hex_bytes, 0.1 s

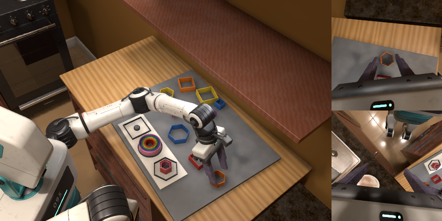R -94 738 207, 0 100 0, 21 0 98, 128. L 179 944 535, 29 93 -23, -62 0 -79, 61. Base. Camera 1911, 0 75 66, 100 0 0

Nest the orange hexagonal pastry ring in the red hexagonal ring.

8008008008008008000007CD80B8A380080080085B800800800
